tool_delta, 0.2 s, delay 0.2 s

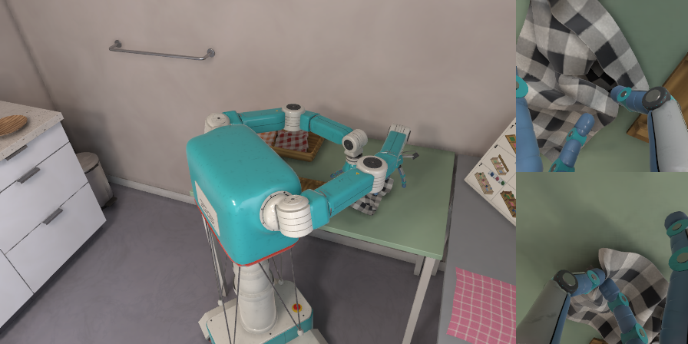R 428 1045 1221, -7 100 6, -71 0 -71, 0, tips 0 -6 123, 75 0 122, 0 5 121, -76 0 122. L 283 1041 1167, 3 100 -3, -66 0 -75, 27, tips 0 20 124, 95 0 110, 0 -20 123, -96 0 108. Base. Camera 1095, -6 62 78, 100 9 0

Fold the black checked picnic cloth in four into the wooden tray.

R506500506498498501500t500519487i500500500m500476481r500500500 L490479481500499498501i502500498m500500500r500500500 B500500500
